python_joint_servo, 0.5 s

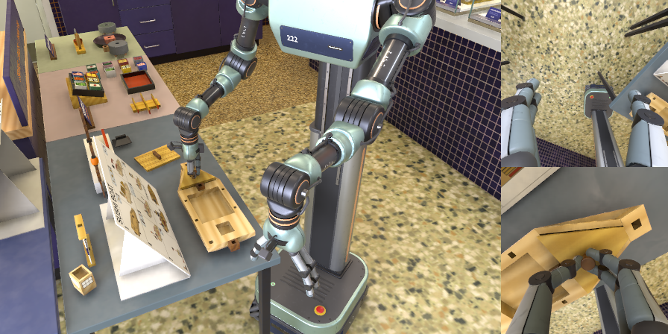R joints -18 22 98 19 -81 152, 306 -363 85, -4 -4 -100, -86 -51 5, 1, tips 0 -9 144, 12 10 146, -12 8 145. L joints 51 0 48 0 -99 90, 656 237 302, 0 0 -100, 0 -100 0, 126, tips 0 75 145, 12 -74 147, -12 -74 147. Torso joints 928. Base. Camera 1178 551 1024, -64 -48 -59, -59 81 -2
right.servo_j([-0.314, 0.386, 1.709, 0.336, -1.421, 2.659])
right.gripper.move(0.001)
right.move_thumb(0.000, -0.009, 0.144)
right.move_index(0.012, 0.010, 0.146)
right.move_middle(-0.012, 0.008, 0.145)
left.servo_j([0.888, -0.001, 0.838, -0.002, -1.726, 1.570])
left.gripper.move(0.126)
left.move_thumb(0.000, 0.075, 0.145)
left.move_index(0.012, -0.074, 0.147)
left.move_middle(-0.012, -0.074, 0.147)
torso.move(0.928)
base.move(0.000, 0.000, 0.000)

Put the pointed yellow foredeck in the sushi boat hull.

right.servo_j([-0.303, 0.368, 1.663, 0.320, -1.388, 2.642])
right.gripper.move(0.000)
right.move_thumb(0.000, 0.011, 0.133)
right.move_index(0.012, -0.009, 0.136)
right.move_middle(-0.012, -0.006, 0.138)
